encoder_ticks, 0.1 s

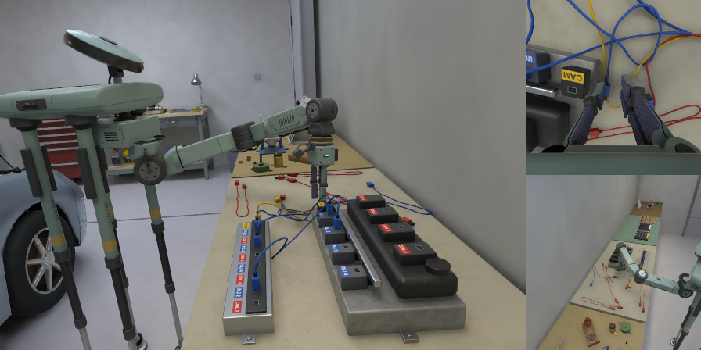R joints -30 101 78 64 79 104 114, 840 -54 86, -3 -10 -99, -47 88 -8, 25. Torso joints 591. Base. Camera 976 -1020 447, -29 91 -29, 96 28 -8
1706,3203,2932,2780,2945,3228,3348,25,591,0,0,2048

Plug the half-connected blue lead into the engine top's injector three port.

1698,3184,2917,2776,2927,3229,3414,25,591,0,0,2048
